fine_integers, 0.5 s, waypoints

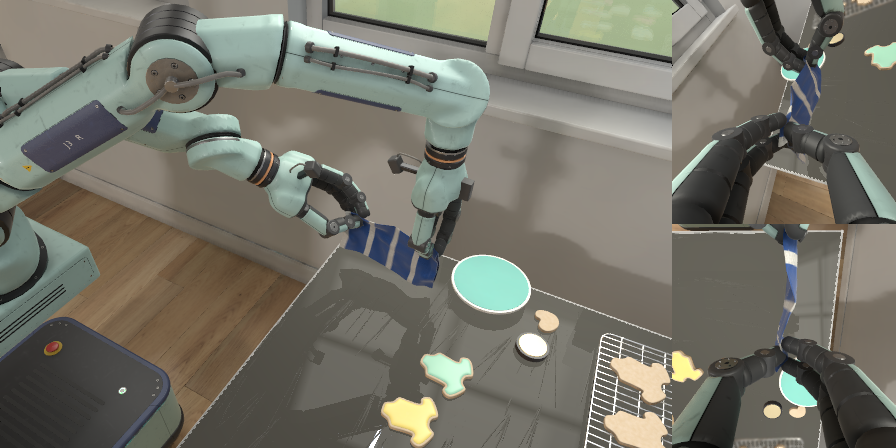R 441 -803 876, 0 1 -100, 100 -7 0, 0, tips 0 -9 177, 15 6 179, -15 7 178. L 444 -657 879, 47 -64 -61, -88 -29 -38, 0, tips 0 9 177, 15 -6 178, -15 -6 179. Camera -182 -967 1475, 66 36 -66, 49 -87 0
44116,-80280,87589,-22942,-21434,-113,0,0,-901,17660,1517,563,17859,-1517,685,17833,44388,-65691,87945,20033,-17486,12818,0,0,908,17701,1517,-564,17788,-1517,-585,17894

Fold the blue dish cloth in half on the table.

44340,-80305,87550,-22945,-21445,-133,0,0,1325,16498,1517,-1344,16896,-1517,-1158,16953,44549,-65800,88067,20027,-17471,12845,13,0,-1437,16427,1517,1173,16921,-1517,1457,16913
